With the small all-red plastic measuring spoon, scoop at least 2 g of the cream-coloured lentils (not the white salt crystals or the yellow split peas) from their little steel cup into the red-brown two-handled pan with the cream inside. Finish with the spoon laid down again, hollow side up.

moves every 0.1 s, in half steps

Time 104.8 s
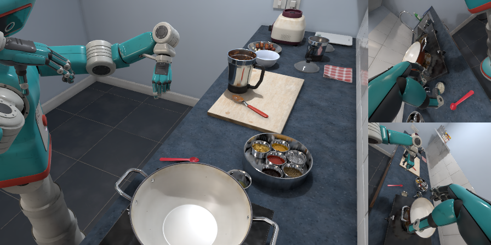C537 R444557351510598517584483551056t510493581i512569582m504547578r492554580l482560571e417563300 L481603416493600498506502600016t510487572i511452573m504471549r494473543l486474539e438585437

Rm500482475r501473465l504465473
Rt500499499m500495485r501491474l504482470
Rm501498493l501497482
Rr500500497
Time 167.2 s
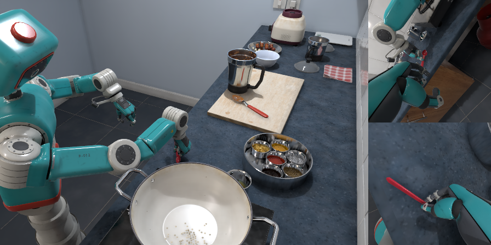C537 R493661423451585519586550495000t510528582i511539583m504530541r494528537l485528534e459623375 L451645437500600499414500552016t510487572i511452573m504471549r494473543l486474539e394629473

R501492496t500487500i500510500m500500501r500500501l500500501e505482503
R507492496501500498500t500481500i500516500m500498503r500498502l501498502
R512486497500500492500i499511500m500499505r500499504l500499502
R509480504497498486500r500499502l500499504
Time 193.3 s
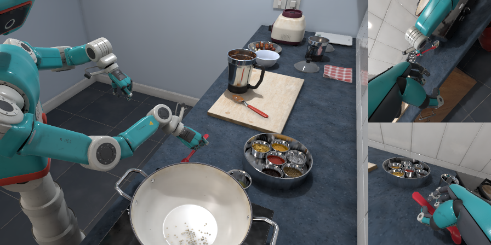C537 R513643412543581540573495432004t512519572i512539573m505529543r493528538l486527535e448614370 L451619437500600499414500552016t510487572i511452573m504471549r494473543l486474539e393601472

R469522516476476522500m500501499e509484510
R468524512476476520500e506486509
R465524508476476518500r500501499e502492510
R461524509475474516500e502494508
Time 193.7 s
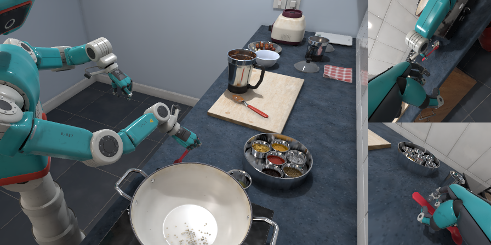C537 R506648415524592530584495446005t512519572i512539573m505530542r494528537l485527534e449612371 L451619437500600499414500552016t510487572i511452573m504471549r494473543l486474539e393601472

R459524508477474514500e501496506
R460526505477474514500
R458528504477474514500
R459526502476476512500
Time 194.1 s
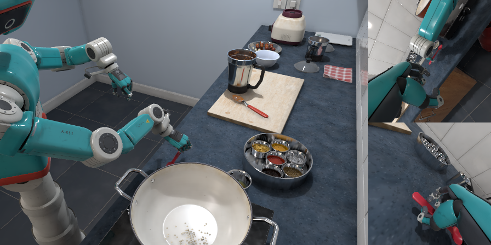C537 R498654417511598518592496462005t512519572i512539573m505530542r494529537l485527534e449612372 L451619437500600499414500552016t510487572i511452573m504471549r494473543l486474539e393601472

R463524501479480507500e498498507
R469524499483482506500e502494508
R477524497485488506500e499494513
R481522496489492505500e494496516
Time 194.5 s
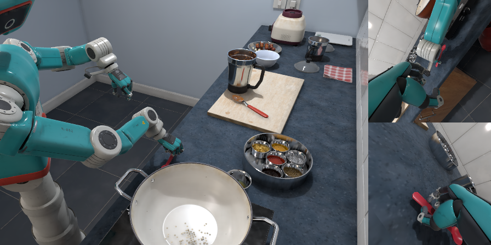C537 R491660417503600503597497477005t512519572i512539573m505530542r494529537l485527534e448612373 L451619437500600499414500552016t510487572i511452573m504471549r494473543l486474539e393601472

R485520497492494502500e494496516
R491518498496496501500e494496516
R495510497498498500500e495496514
hold
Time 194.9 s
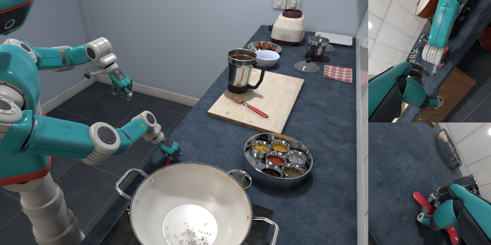C537 R489664418502600499598498480005t512519572i512539573m505530542r494529537l485527534e447612375 L451619437500600499414500552016t510487572i511452573m504471549r494473543l486474539e393601472

hold
hold
Rt500504499i501496499
Rt500501500i500499500
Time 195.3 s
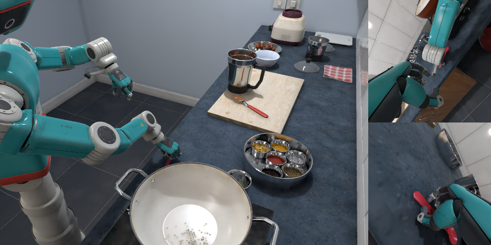C537 R489664418502600499598498480005t512519572i512539573m505530542r494529537l485527534e447612375 L451619437500600499414500552016t510487572i511452573m504471549r494473543l486474539e393601472

Rt500498500i500502500
Rt500495500i499505500
hold
Rt499499500i499504500m500499503r500498502l500500501
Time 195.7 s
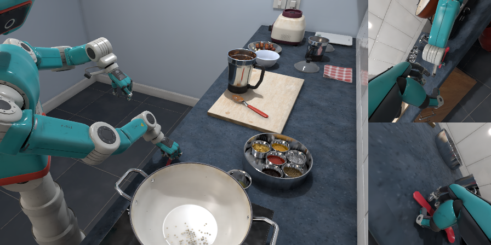C537 R489664418502600499598498480009t512516572i511542573m505530542r494529537l485527534e447612375 L451619437500600499414500552016t510487572i511452573m504471549r494473543l486474539e393601472

Rm500500504r500499502l501499504
Rr500499504
R497500497t500501500m500500504l500500502
R497502497l500500501
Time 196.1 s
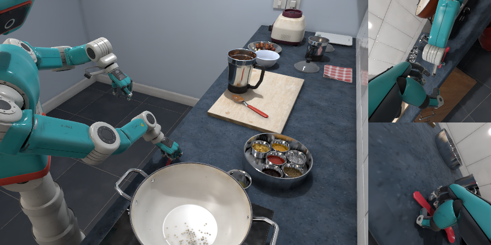C537 R489665418502600499598498480011t511516572i511544573m505530546r494527541l486526538e447612376 L451619437500600499414500552016t510487572i511452573m504471549r494473543l486474539e393601472

R497504497r500500501l500500501
R497506497m499500501r500500501l500499502
R497498497r500500501l500500501
Rt500501500r500500501
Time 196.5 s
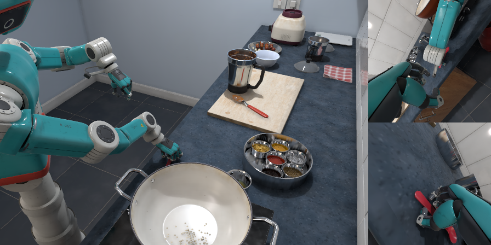C537 R489665418502600499598498480010t511517572i511545573m504529548r494527542l486526539e446612376 L451619437500600499414500552016t510487572i511452573m504471549r494473543l486474539e393601472

Rr500500501
hold
hold
hold
Ri500499500
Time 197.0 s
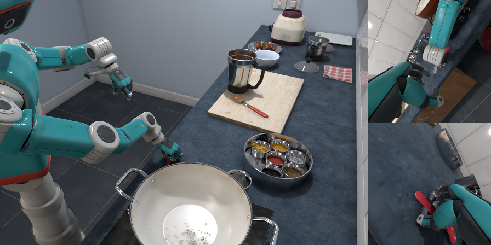C537 R489665418502600499598498480009t511517572i511544573m504529548r494527543l486526539e446612376 L451619437500600499414500552016t510487572i511452573m504471549r494473543l486474539e393601472

Rt500504500i500495500
hold
Rt500504500
Rt500499499i500499499
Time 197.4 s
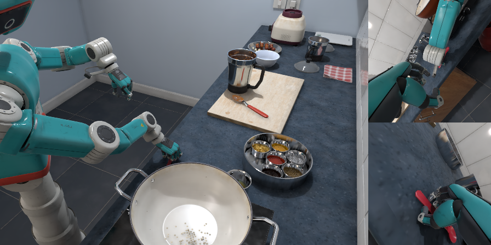C537 R489665418502600499598498480005t511520572i511542573m504529548r494527543l486526539e447612376 L451619437500600499414500552016t510487572i511452573m504471549r494473543l486474539e393601472

R497498495t501502498i501496497
Rt501503498i501494497m500500498r500500498l500500498
Rt501505498
R497500497t500504499i501496499
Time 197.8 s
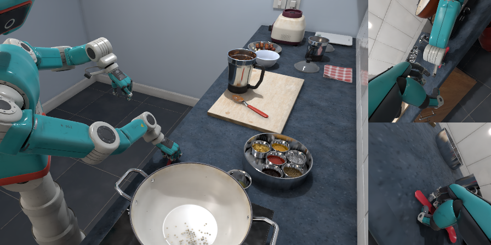C537 R489665418502600499598498480004t512520571i512540572m504529547r494527541l486526537e447612376 L451619437500600499414500552016t510487572i511452573m504471549r494473543l486474539e393601472

Rt500505499m500500498r500500498l501500498
hold
Ri500496499m500500498r500500498
Rm500500498
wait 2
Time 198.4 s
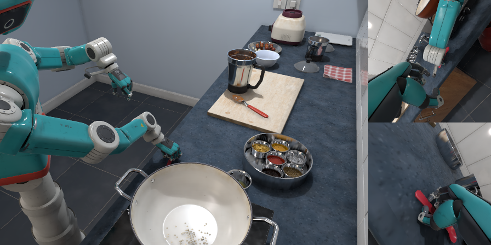C537 R489665418502600499598498480004t511521571i512540572m504529543r494527539l486526536e446612376 L451619437500600499414500552016t510487572i511452573m504471549r494473543l486474539e393601472

hold
R497498495
hold
hold
R497498497
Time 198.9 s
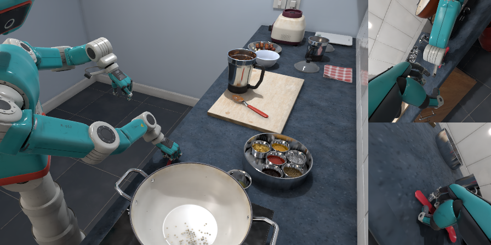C537 R489665418502600499598498480004t511521571i512540572m504529543r494527539l486526536e447612376 L451619437500600499414500552016t510487572i511452573m504471549r494473543l486474539e393601472

R499488496502502500500
R501478496
R509470494508506498500t501505498i501494498r500501500e518488490
R519466491513512495500e520484489
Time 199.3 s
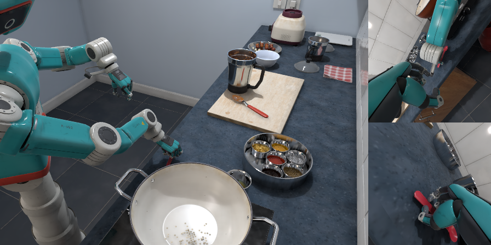C537 R490662418503600502597498478003t511521572i512540573m504529543r494527539l486526536e449611374 L451619437500600499414500552016t510487572i511452573m504471549r494473543l486474539e393601472

R528466489517520494500e517484492
R536466489521524493500
R542466488520528491500
R546466487522530489500
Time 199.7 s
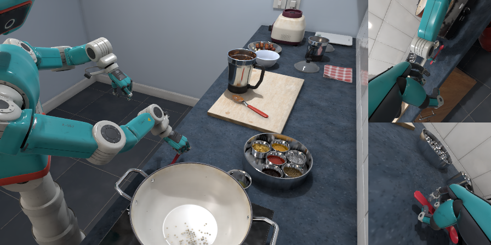C537 R498655416509599514592497461003t511521572i512540573m504529543r494528539l486526536e452608372 L451619437500600499414500552016t510487572i511452573m504471549r494473543l486474539e393601472

R546468485521530487500
R543470483521530485500
R540472480519530485500
R538472479519530485500
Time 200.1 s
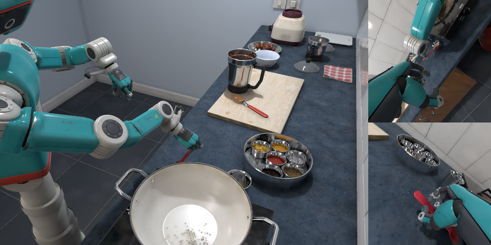C537 R509649414524594525581495442003t512521572i512540573m504529543r494528539l486526536e453605374 L451619437500600499414500552016t510487572i511452573m504471549r494473543l486474539e393601472

R533474476521530483500
R529474475520528479500
R524474472519526477500
R520476471519526477500
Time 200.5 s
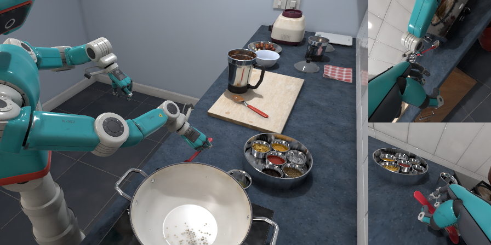C537 R517643410542585532566495425003t512521572i512540573m504529543r494528539l486526536e454604373 L451619437500600499414500552016t510487572i511452573m504471549r494473543l486474539e393601472

R517478469519526475500
R515478468518526473500
R511480469516524473500
R509482467516522473500
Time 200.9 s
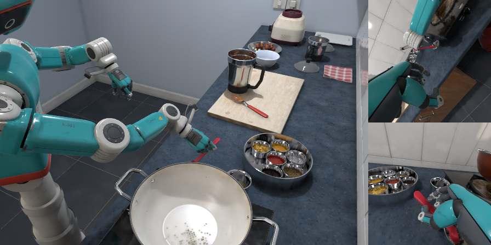C537 R521639405561573532552494415003t512521572i512540573m504529543r494528539l486526536e455605370 L451619437500600499414500552016t510487572i511452573m504471549r494473543l486474539e393601472

R505484468516522472500
R501486469513522470500
R497488472511520471500t500506498i501493496r499500499l500501499
R496490474510518475500
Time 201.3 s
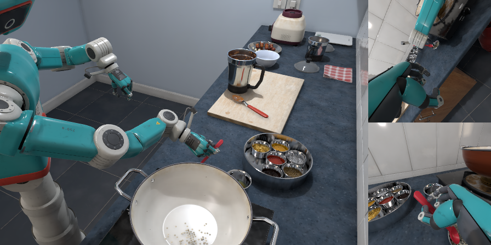C537 R523636398581553527535494407003t512521572i512540573m504529543r494528539l486526535e454608367 L451619437500600499414500552016t510487572i511452573m504471549r494473543l486474539e393601472

R497494480508512482500m500501499r500500498
R497496486504506491500
R496498493501502496500
hold
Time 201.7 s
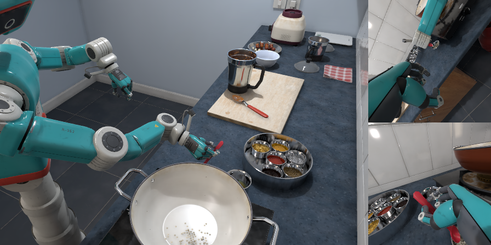C537 R523635396586544524529495404004t511521572i512539573m504530542r494528537l486527534e454609367 L451619437500600499414500552016t510487572i511452573m504471549r494473543l486474539e393601472

hold
hold
R491508496503496497500
R486520495505494495500
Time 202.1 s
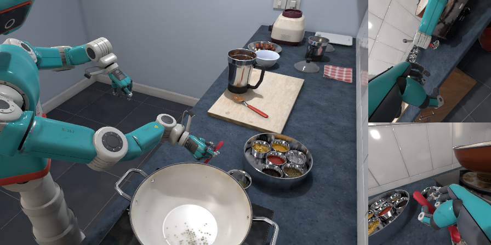C537 R522636396587543525530495405004t511521572i512539573m504530542r494528537l486527534e453609366 L451619437500600499414500552016t510487572i511452573m504471549r494473543l486474539e393601472

R488526495503494495500
R490526494
R488522495499498502500
R486520495499498506500
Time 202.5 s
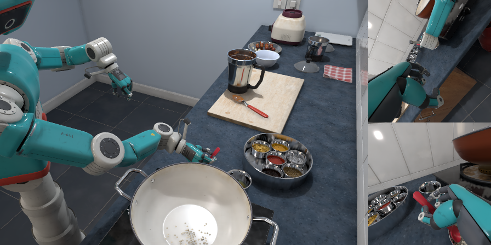C537 R521642396586542528533496406004t511521572i512539573m504530542r494528537l486527534e451613367 L451619437500600499414500552016t510487572i511452573m504471549r494473543l486474539e393601472

R486516495497496513500
R486514495493494520500
R489514496490492527500
R493514498489490529500
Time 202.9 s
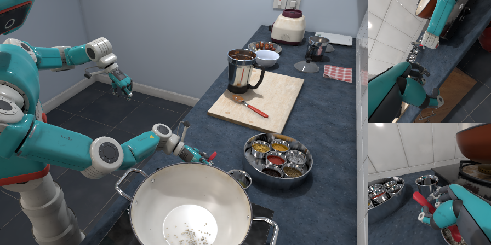C537 R518646395579554529537496407004t511521572i512539573m504530542r494528537l486527534e451614365 L451619437500600499414500552016t510487572i511452573m504471549r494473543l486474539e393601472

R499514502486486528500
R499512506488482526500
R500510510489476523500
R499508513490474519500
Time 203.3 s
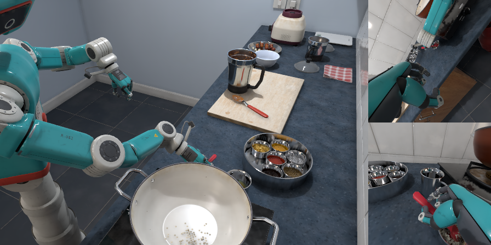C537 R518649397563571532550496413004t511521572i512539573m504530542r494528537l486527534e452612365 L451619437500600499414500552016t510487572i511452573m504471549r494473543l486474539e393601472

R495508514490472517500
R493506514489472515500
R493506514487474515500
R493508514487474515500
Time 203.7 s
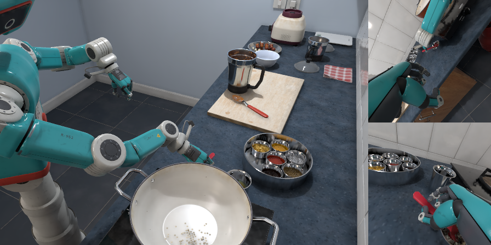C537 R517652401547580537566496425004t511521572i512539573m504530542r494528537l486527534e453611365 L451619437500600499414500552016t510487572i511452573m504471549r494473543l486474539e393601472

R491508514487474515500
R489508513485474514500
R487506513483472514500
R485506514482470512500
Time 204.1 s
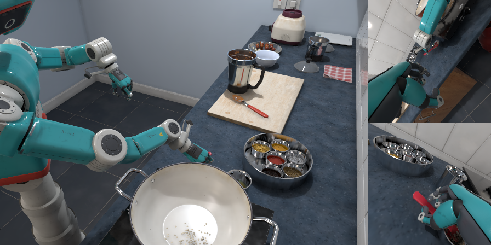C537 R516654404532588535578496438004t511521572i512539573m504530542r494528537l486527534e453609367 L451619437500600499414500552016t510487572i511452573m504471549r494473543l486474539e393601472

R482506512482470512500
R480506511480472511500
R480504509482470510500
R478502509481470509500
